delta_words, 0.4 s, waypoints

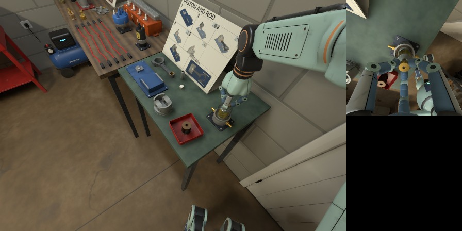R 208 466 366, 0 100 0, 45 0 -89, 21, tips 0 -18 146, 15 10 146, -16 9 146. Base. Camera 580, 0 83 56, 100 0 0

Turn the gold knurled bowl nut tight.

R left 1 open 6t500497500i502502499m497501500 B500500500
